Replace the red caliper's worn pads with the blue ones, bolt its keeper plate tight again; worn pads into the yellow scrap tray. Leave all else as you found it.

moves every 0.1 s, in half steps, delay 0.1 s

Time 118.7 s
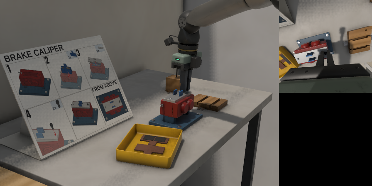C517 R543603598500600500563500577009e599514534

R500500500500426500500
R500500500500398500500
R500500500500386500500e518504518
R500500500500384500500
R502500500500384500500
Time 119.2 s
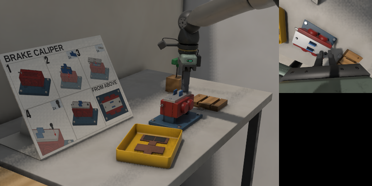C517 R543603598500600500483500599017e602515537

R500500500500384500500
R500500500500384500500e520508521
R500500500500384500500
R500500500500386500500
R498500500500384500500
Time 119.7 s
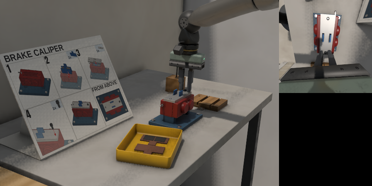C517 R543603598500600500404500527017e608516541

R500500500500384500500e522510523
R502500500500384500500
R500500500500386500500
R498500500500384500500e521512525
R500500500500384500500
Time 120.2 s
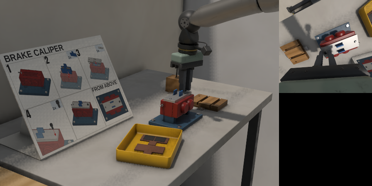C517 R543603598500600500433500425017e613519547

R502500500500396500483
R500500500500452500500
R500500500500518500500
R500502500500570498500e488492487
R500502500500602498500
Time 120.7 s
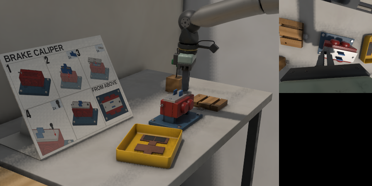C517 R543603598500600500468500405008e616520550

R500502500500614500500
R500502500500616500500
R500502500500616500500e482492480
R500502500500616500500
R500502500500616500500
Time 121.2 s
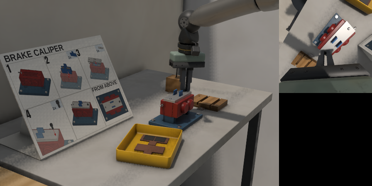C517 R543603598500600500401500485008e610517544

R500500500500616500500
R500500500500614500500e485496486
R498500500500614500500
R498500500500616500500
R498502500500616500500
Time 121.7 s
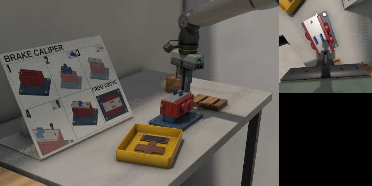C517 R543603598500600500443500582008e605516539

R498502500500616500500e486496489
R500502502500616500500
R500502502500616500500
R500500500500610500500
R500500500500568500500
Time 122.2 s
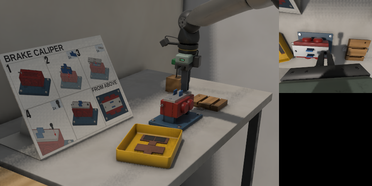C517 R543603598500600500548500587009e600515535

hold
hold
R500500500500500500500
hold
R500500500498500500522
hold
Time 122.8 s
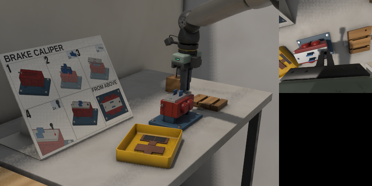C517 R543603598500600500565500576013e599514534

R500502500500500500500
hold
hold
hold
R501474504500496500500
R503450513498488498500
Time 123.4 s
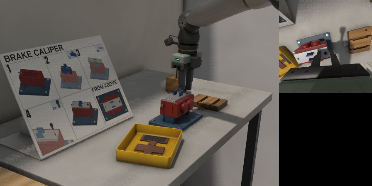C517 R543603598500600500565500576030e599514534

R509450535496458491500
R514462558493426486540e492532554
R518472569494410482540
R520478568496406479540
R516484567501404478540
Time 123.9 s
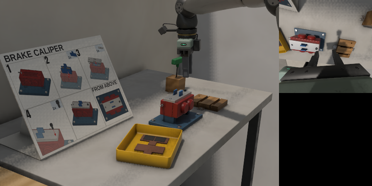C517 R546591610510599498520500598060e598520542

R515486571504404480532
R515486573508404481500
R511488572512404482500e512504513
R508488574516404485500e525496508
R508490575517404487500e534490503
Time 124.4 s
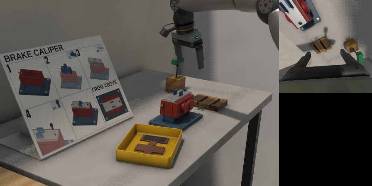C517 R550587629522596520433500575102e596525550

R502490574518404492500
R500492574519404496500
R497494571522404501500
R493496568521404505500
R491498568521404509500e585528551
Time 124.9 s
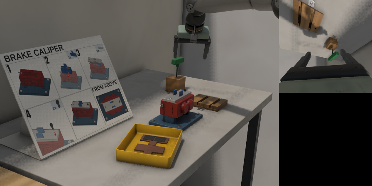C517 R551585650496588547400500491102e609523552

R489502567518404510500e592558575
R487506569515410514500e576592592
R481512568513422515500e543616595
R479526551508454512500
R478532526503484507500
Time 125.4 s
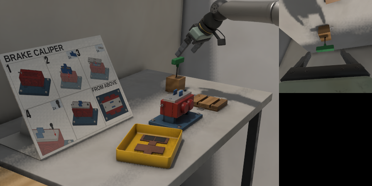C517 R547586669449578536443501418102e627543572

R482520508
hold
hold
hold
hold
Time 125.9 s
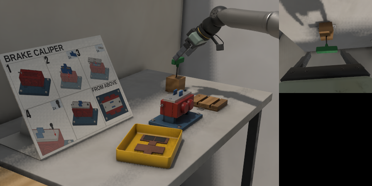C517 R544591672445576533448500414102e626549577

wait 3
R491510496495500493500
R483522494494500489500
R478526499495500493500
R487522505
R491514504
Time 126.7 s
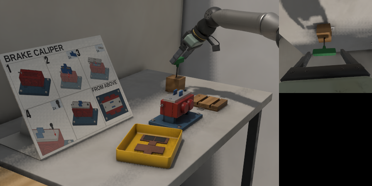C517 R541595672449580531448500414102e619552578

R498504502
hold
R500500500500500500467
R500500500
hold
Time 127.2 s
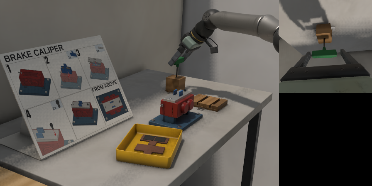C517 R540596672449580531448500414100e619553578

hold
hold
hold
R500474500
R500446500
R500416498
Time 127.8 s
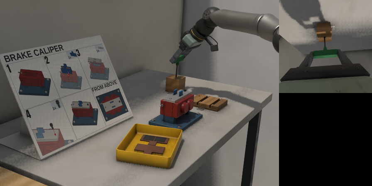C517 R540592673449580531448500414079e618553578

R499402496
R501406469
R501422439500498500500
R503440413500488500500e561428456
R500460398500472500500e568440460
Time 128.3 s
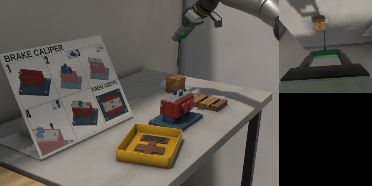C517 R540568663448580530450500413079e616543572

R500472387498450500500e562462471
R499476381498432500500e550486488
R500482379498424498500e540500496
R504484378498424498500
R504490378498422500500
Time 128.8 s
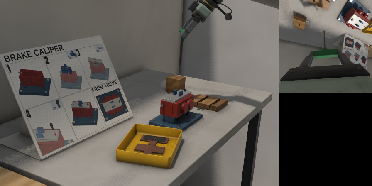C517 R540561631441581499503501400079e632533565

R506496379498422500500
R508506381498426500500
R507518391498434500500
R507536430500458500500
R503544470500484500500e516514510
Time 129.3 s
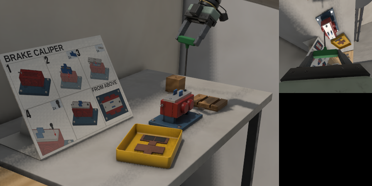C517 R542563600455582464563500423079e636534565

R500528492
R500510500
hold
hold
R500500500
hold
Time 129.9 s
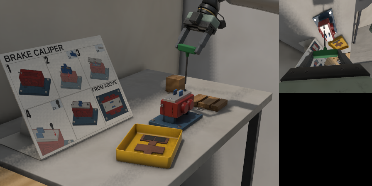C517 R542568597456582462566500425079e639536566

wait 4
R500514500
R500526500
R502526500
R502520500
R500512500500500498500
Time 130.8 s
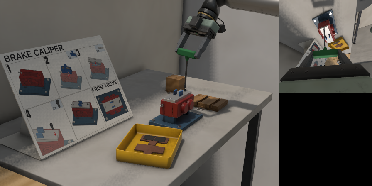C517 R542573597456581462566500425079e640537567

hold
hold
hold
R500504502500520500500
R500504502500542500500
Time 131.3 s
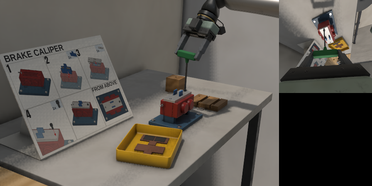C517 R542574597456581462564500423079e640537567

R500504502500554498500
R497504503501556496500
R499504504500556498500
R499504504500556498500
R500504502500556498500e495446427
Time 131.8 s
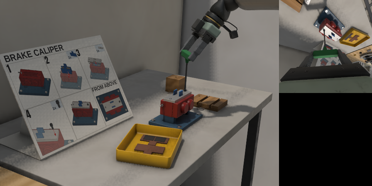C517 R542574598442581489518500402079e648525552

R500502502500558498500
R502500502500558498500
R502500502498558498500
R502500502498564498500
R502500502498570498500
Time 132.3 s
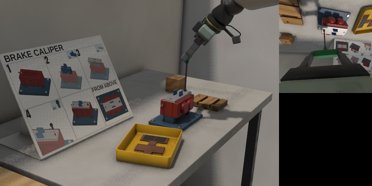C517 R542574599446581524459500409079e638507525

R502502502498574498500
R503502503497576497500
R504500501497574497500
R504500499498572500500
R504500499498574500500
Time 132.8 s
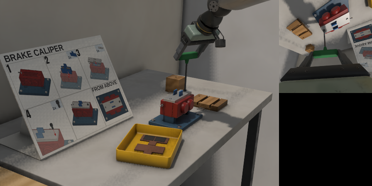C517 R542574600469581550415500448079e623503509

R504500499496576499500
R504500499496578499500
R504500499498580500500e467522575
R504500499498582502500
R502500498498582502500
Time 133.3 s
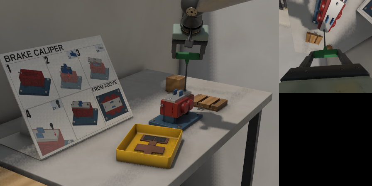C517 R543574600511581557402500519079e614507523

R502500498498582502500
R502500498498580502500
R502500498500568502500
R500500498500554500500
R500500498500538500500
